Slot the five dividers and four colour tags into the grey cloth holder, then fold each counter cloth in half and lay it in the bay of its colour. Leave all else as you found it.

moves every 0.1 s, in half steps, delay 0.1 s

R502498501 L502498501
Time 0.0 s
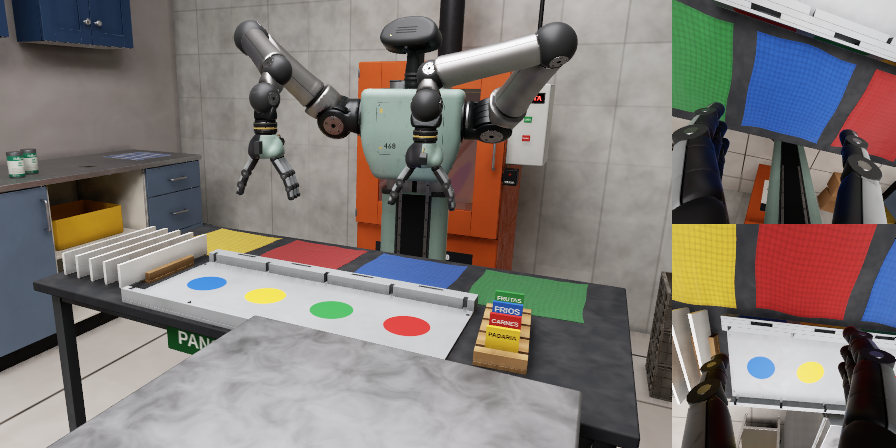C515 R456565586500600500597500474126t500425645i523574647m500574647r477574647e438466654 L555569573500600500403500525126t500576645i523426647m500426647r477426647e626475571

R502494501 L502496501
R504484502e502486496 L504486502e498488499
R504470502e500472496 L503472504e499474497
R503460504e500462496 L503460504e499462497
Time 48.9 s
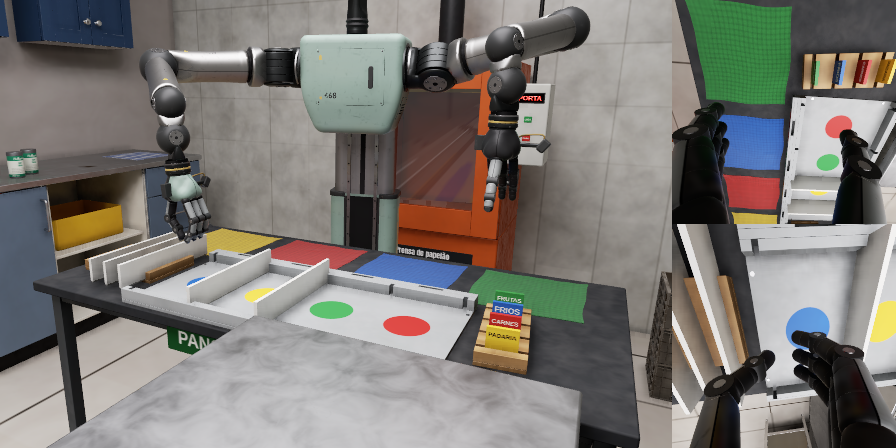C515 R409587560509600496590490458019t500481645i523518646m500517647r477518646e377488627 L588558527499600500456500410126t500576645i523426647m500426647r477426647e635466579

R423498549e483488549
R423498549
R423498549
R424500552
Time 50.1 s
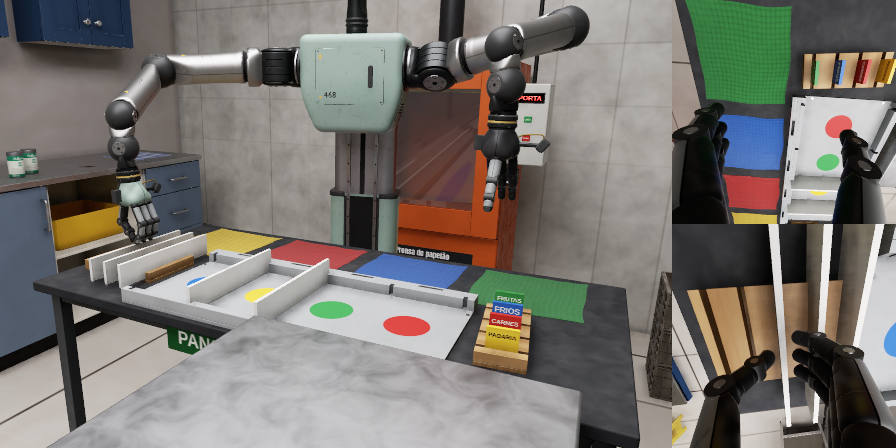C515 R371597583509600497590491458019t500481645i523518646m500517647r477518646e370490651 L587558527500600500456500410126t500576645i523426647m500426647r477426647e635466579

R500520504
R501518503
R502512501
hold
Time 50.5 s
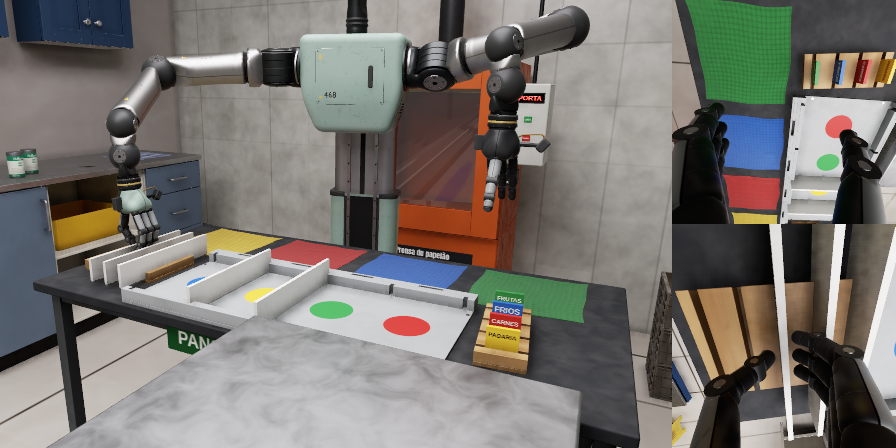C515 R371601583509600497590491458019t500481645i523518646m500517647r477518646e371491649 L587558527500600500456500410126t500576645i523426647m500426647r477426647e635466579

hold
hold
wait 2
R503498499
hold
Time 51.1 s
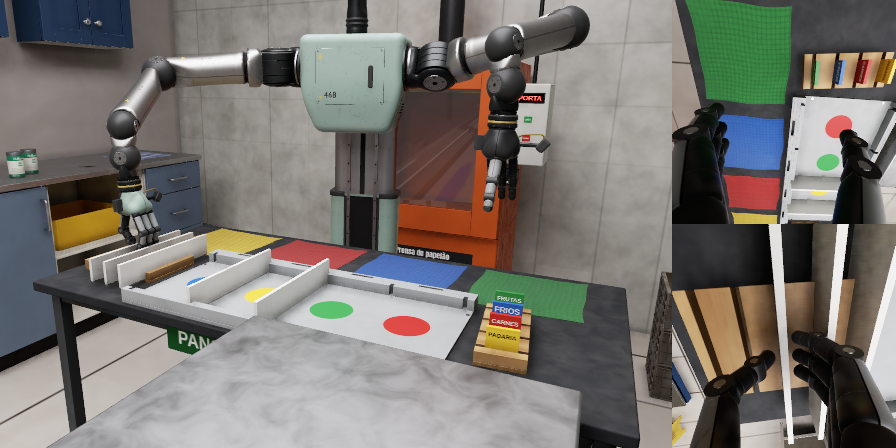C515 R371602583509600497590491458019t500481645i523518646m500517647r477518646e371492649 L587558527500600500456500410126t500576645i523426647m500426647r477426647e635466579

hold
R501498503
Rt500504500i500497500m500496500r500496500
Rt500505500i500495500m500495500r500495500
Rt500505500m500495500r500495500
Rt500505500i500495500m500495500r500495500
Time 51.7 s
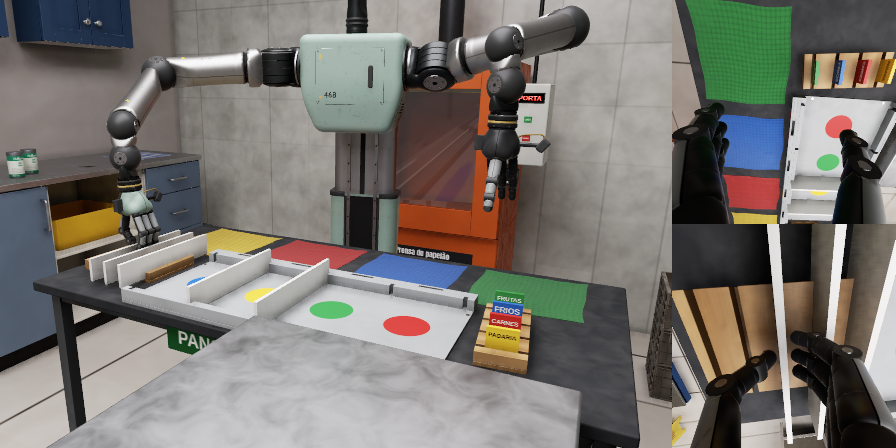C515 R371602583509600497590491458014t500483645i523515646m500515647r477515647e371492649 L587558527500600500456500410126t500576645i523426647m500426647r477426647e635466579

Rt500505500i500495500m500495500r500495500
Rt500505500i500495500m500495500r500495500
Rt500499500i500495500m500499500r500495500
Rt500502499i500499499m500499499r500499499
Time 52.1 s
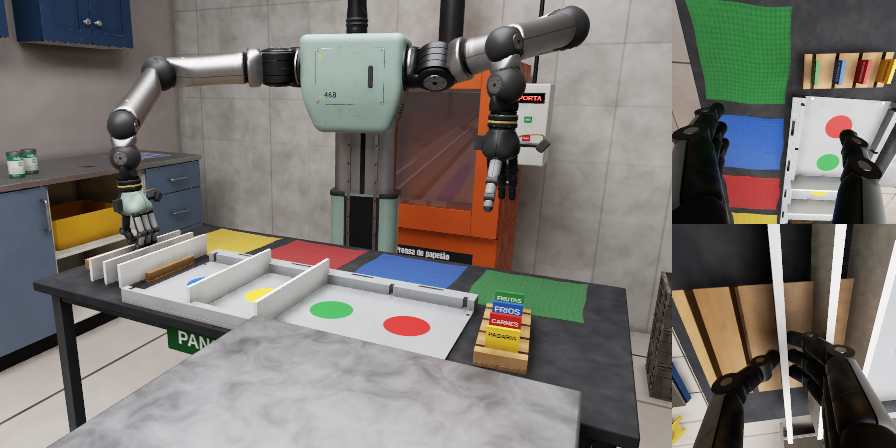C515 R371602583509600497590491458005t500487645i523510647m500510647r477510647e371492649 L588558527500600500456500410126t500576645i523426647m500426647r477426647e635466579

Rt500515493i500493497m500492497r500494497
Rt500528485i500488494m500486494r500488494
Rt500533479i500483492m500482491r500483492
Rt500531480m500482491
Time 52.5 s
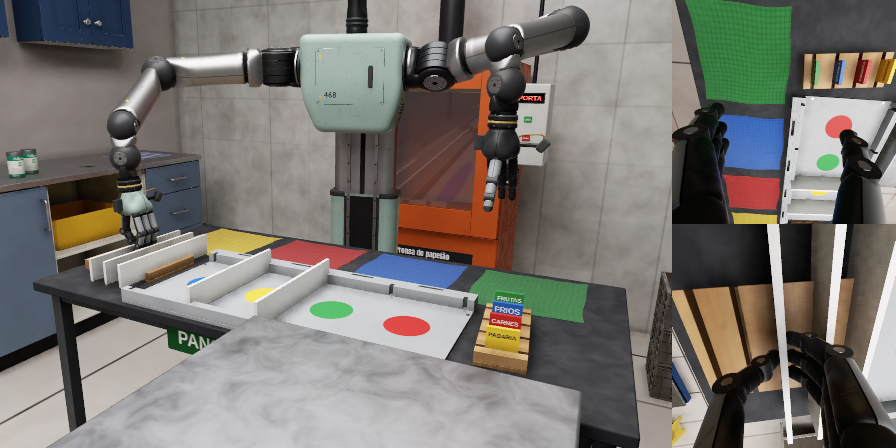C515 R371602583509600497590491458002t500489645i523509646m500509647r477509646e371492649 L587558527500600500456500410126t500576645i523426647m500426647r477426647e635466579

Rm500481491
Ri500482492
Rt500530481
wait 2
R501492503
R501484503
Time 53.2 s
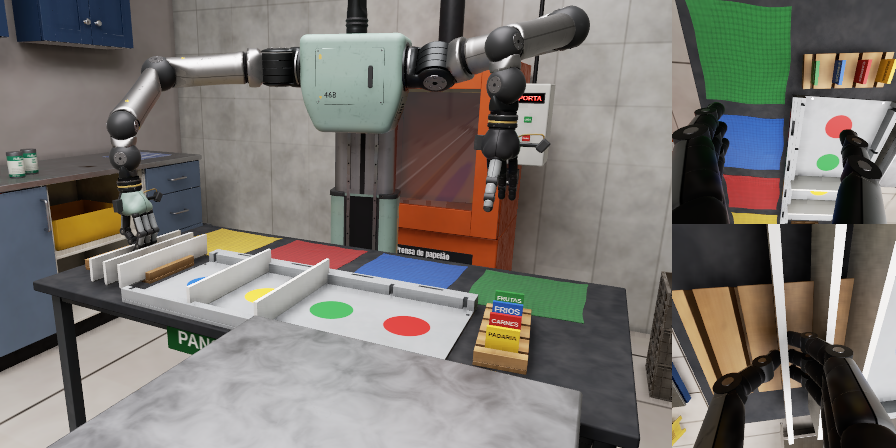C515 R371602583509600497590491458001t500490644i523509646m500509647r477509646e371492649 L587558527500600500456500410126t500576645i523426647m500426647r477426647e635466579

R502476501
R502472501
R501466503
R501458503e498482504 Le495500496
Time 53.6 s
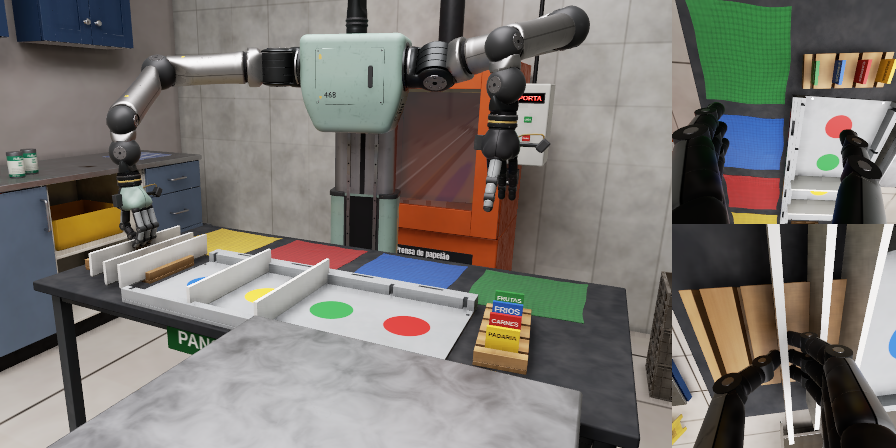C515 R371598583509600497590491458001t500490644i523509646m500509647r477509646e370490650 L587558527500600500456500410126t500576645i523426647m500426647r477426647e635466579

R502446501
R504430497
R520436485
R544456468
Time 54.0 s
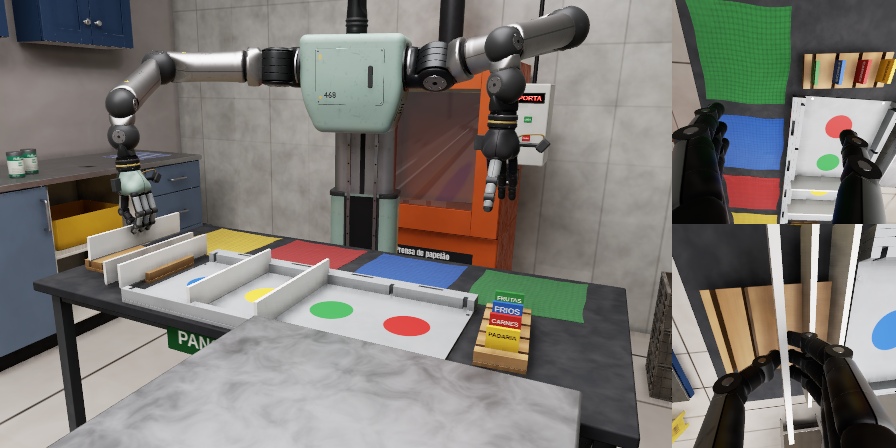C515 R371587583508600496590491458001t500490644i523509646m500509647r477509646e370486654 L587558527500600500456500410126t500576645i523426647m500426647r477426647e635466579

R562478454501500498500
R569490449
R570496447e515492436
R569498449499500497500
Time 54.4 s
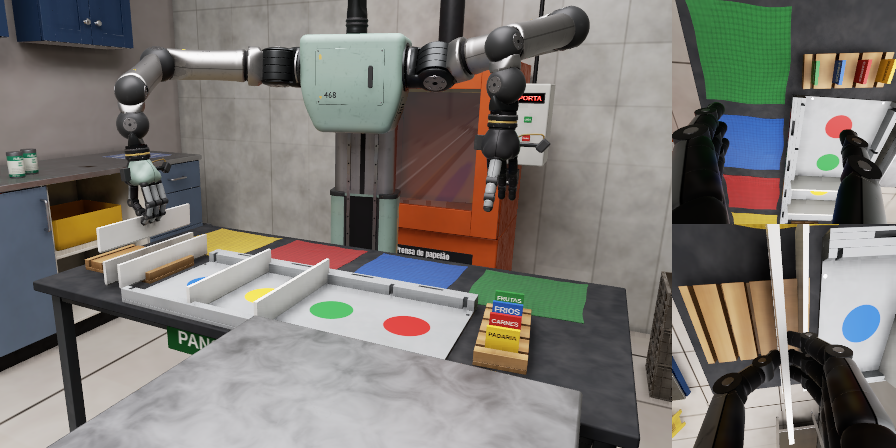C515 R383581574509600497590491458001t500490644i523509646m500509647r477509646e371485646 L587558527500600500456500410126t500576645i523426647m500426647r477426647e635466579

R569498449
R568500451
R558516459
R541538471499498497500
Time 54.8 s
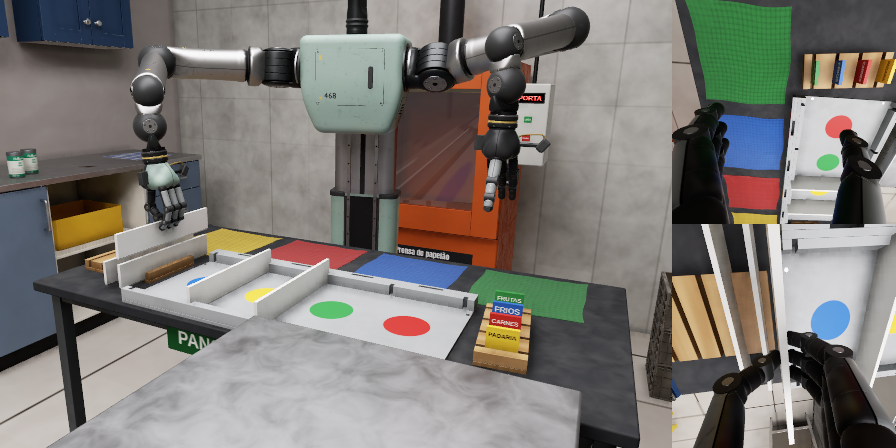C515 R398581563510599497590490458001t500490644i523509646m500509647r477509646e375484632 L588558527500600500456500410126t500576645i523426647m500426647r477426647e635466579

R522548486
R508544497
R500536504
R498524504
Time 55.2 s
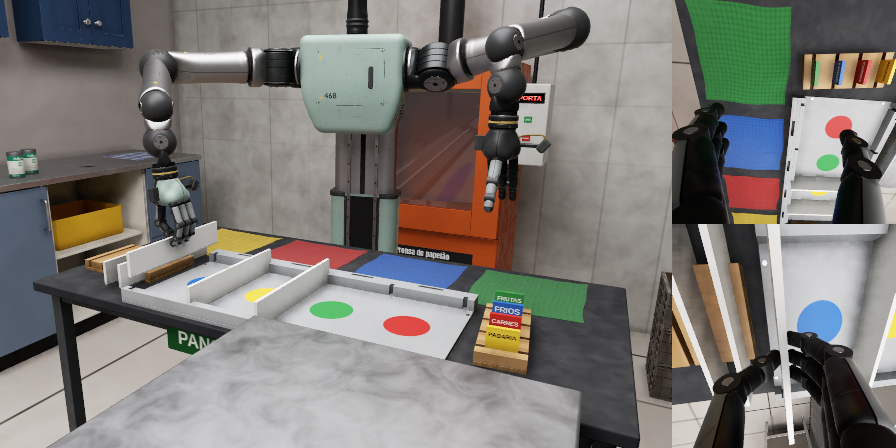C515 R404590558511599497591489459001t500490644i523509646m500509647r477509646e378489626 L588558527500600500456500410126t500576645i523426647m500426647r477426647e635466579

R499512502
hold
hold
R501498503
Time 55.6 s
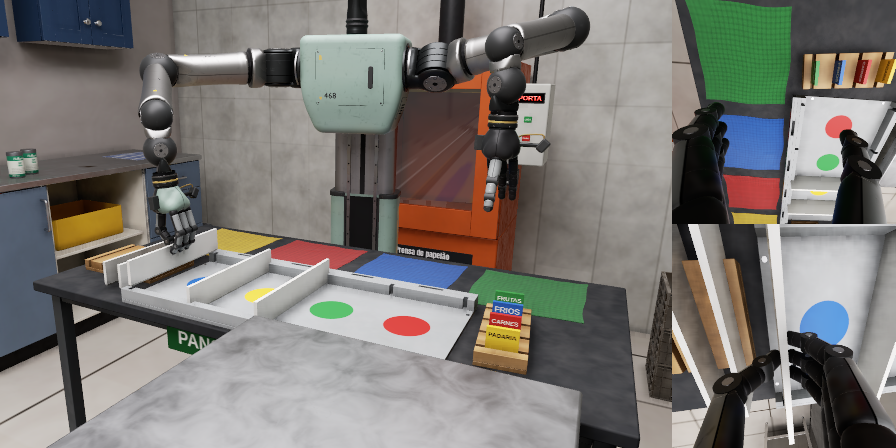C515 R404594558511599497591489459001t500490644i523509646m500509647r477509646e378491625 L588558527500600500456500410126t500576645i523426647m500426647r477426647e635466579

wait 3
R499500502500502500500
hold
R501502503498502499500
R501502503t500529482i500482491
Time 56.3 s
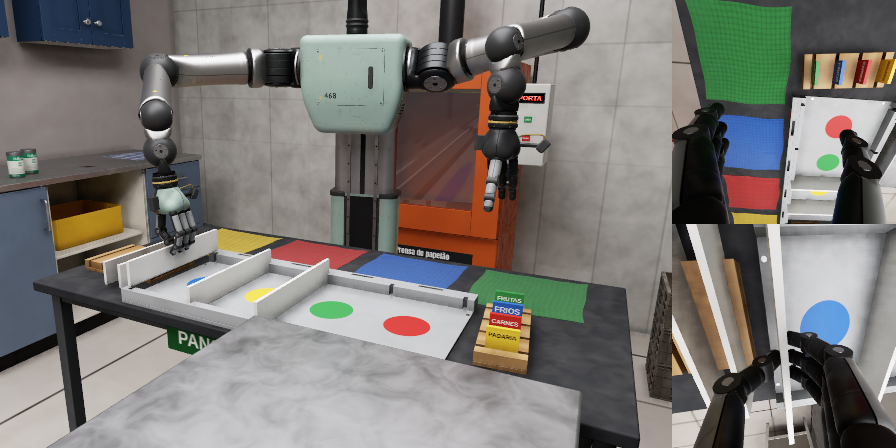C515 R404594558511599497590489458001t500490644i523509646m500509647r477509646e378491625 L588558527500600500456500410126t500576645i523426647m500426647r477426647e635466579

R501502503
R499504502
R501504503
R501504503
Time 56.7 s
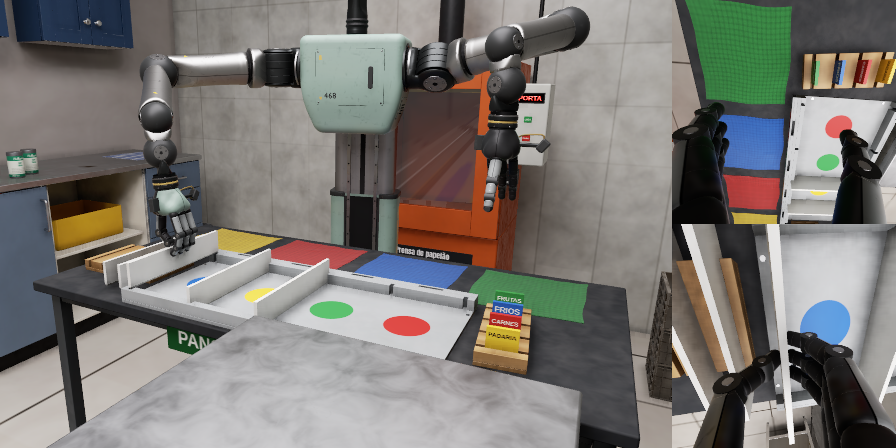C515 R404595558511599496590488458001t500490644i523509646m500509647r477509646e378492626 L588558527500600500456500410126t500576645i523426647m500426647r477426647e635466579

R501504503
R499504502e504498491
R501502503e503498493
Re503498495
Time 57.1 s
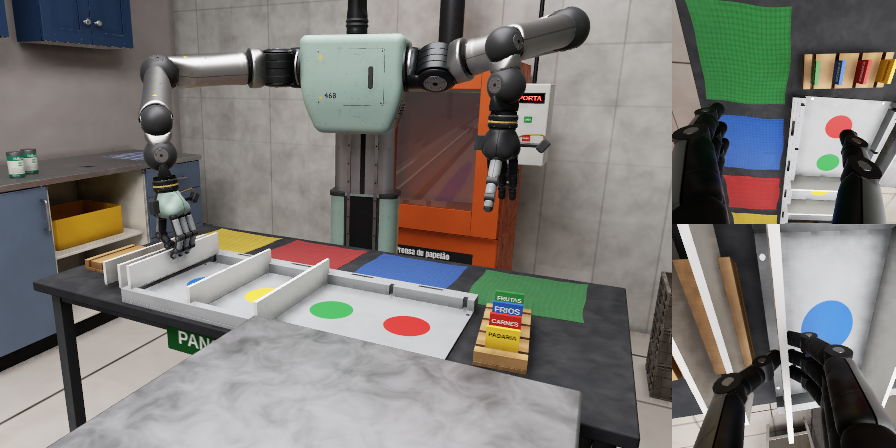C515 R404597558511599496590488458001t500490644i523509646m500509647r477509646e378492625 L588558527500600500456500410126t500576645i523426647m500426647r477426647e635466579

hold
hold
R499502502
R499506502
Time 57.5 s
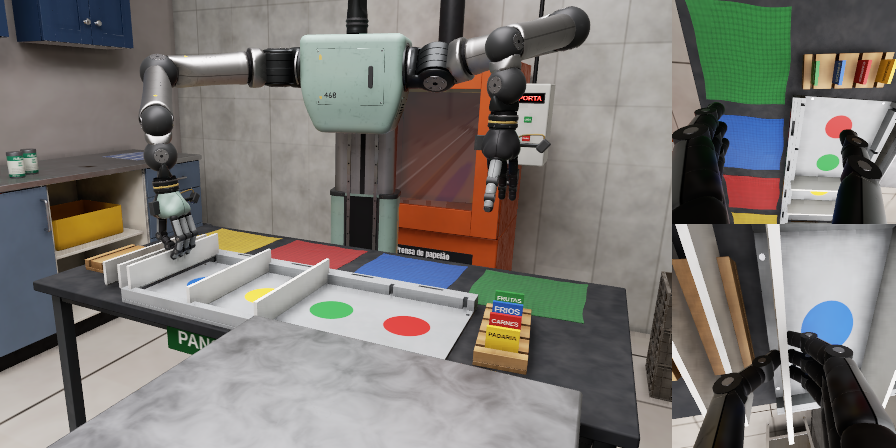C515 R404597558511599496590488458001t500490644i523509646m500509647r477509646e378492625 L588558527500600500456500410126t500576645i523426647m500426647r477426647e635466579

R501510503
R501510503
R499508502
R498508504
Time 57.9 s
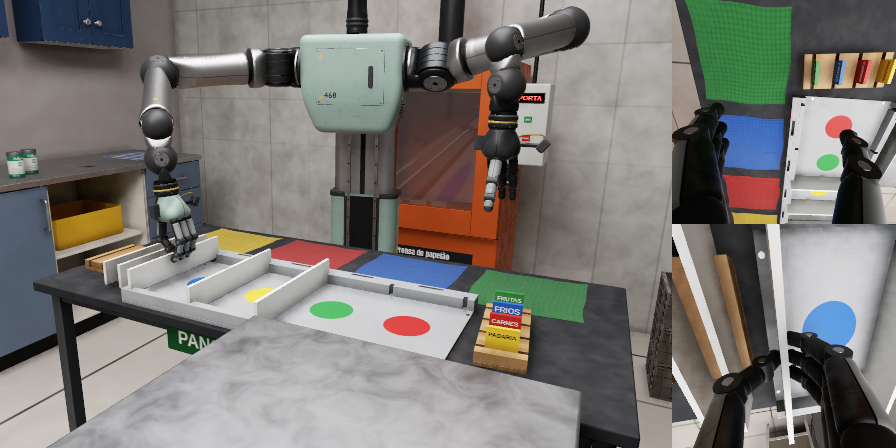C515 R404599558511599496590488458001t500490644i523509646m500509647r477509646e379493625 L588558527500600500456500410126t500576645i523426647m500426647r477426647e635466579

R501508503
R501508503
R501508503
R501508503
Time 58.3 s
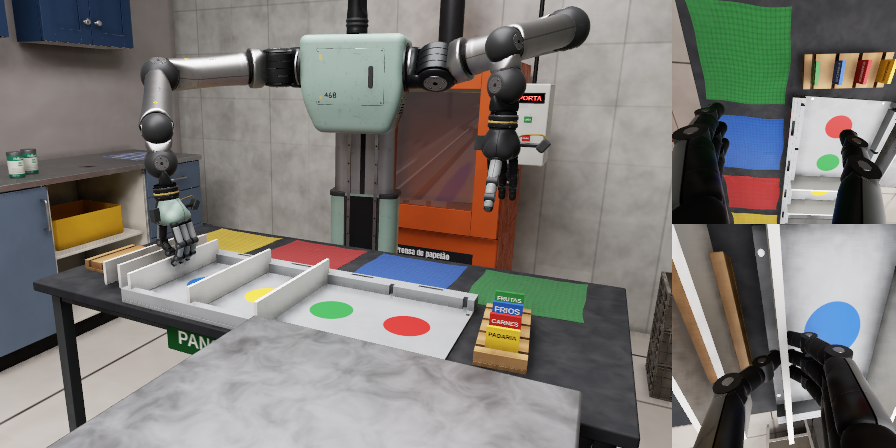C515 R404602558511599496590488458001t500490644i523509646m500509647r477509646e379494624 L588558527500600500456500410126t500576645i523426647m500426647r477426647e635466579

hold
hold
R498508504
hold
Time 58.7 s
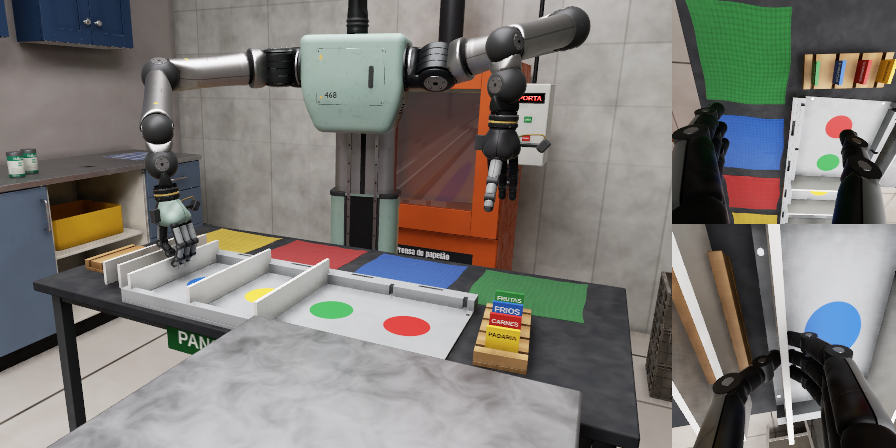C515 R404602558511599496590488458001t500490644i523509646m500509646r477509646e379494624 L588558527499600500456500410126t500576645i523426647m500426647r477426647e635466579

hold
R499504502t500522488i500486493m500485493r500486494
R499500502t500508497i500495498m500495498r500495498
Rt500499500i500501500m500501500r500501500
hold
R500500504r500501500
